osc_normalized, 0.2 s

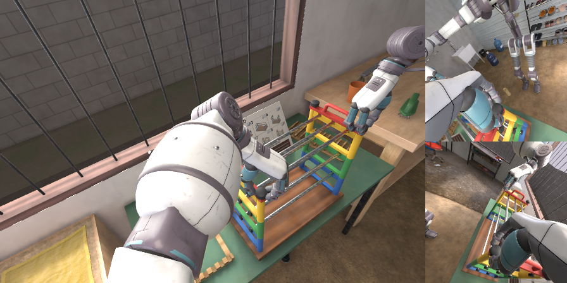R 624 -209 413, -2 -10 -99, 14 98 -10, 23, tips 21 33 153, 34 76 154, 8 77 154. L 623 213 414, 7 6 -100, 64 76 9, 23, tips 22 -34 153, 33 -78 155, 9 -77 155. Base. Camera 364 445 918, 68 -31 -67, -51 -85 -13

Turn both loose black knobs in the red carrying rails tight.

[0.002, 0.005, 0.000, 0.005, -0.007, -0.496, 0.82, -0.007, -0.065, 0.017, 0.003, 0.039, 0.011, 0.002, 0.025, 0.011, -0.004, -0.002, 0.003, -0.004, 0.007, -0.498, 0.84, 0.002, 0.058, 0.018, 0.006, -0.036, 0.002, -0.004, -0.037, 0.013, 0.000, 0.000, 0.000]
